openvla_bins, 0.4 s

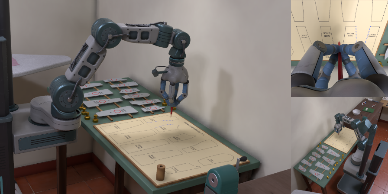R 109 21 1747, -7 93 35, 25 -32 91, 1, tips 0 -10 156, 10 0 157, 0 10 157, -10 0 156. Base. Camera 770, 7 -93 -35

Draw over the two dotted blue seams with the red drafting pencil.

138 112 199 128 128 128 0 128 127 129 128 128 128 128 128 128 128 128 128 128 128 128
